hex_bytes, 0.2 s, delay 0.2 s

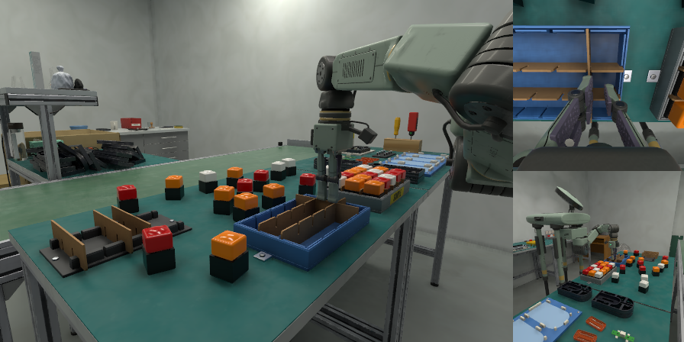R 162 176 611, 0 100 -1, 65 1 76, 17. Base. Camera 241, 0 21 98, 100 0 0

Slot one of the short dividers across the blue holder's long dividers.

8087F67B1800800800DBB800800800
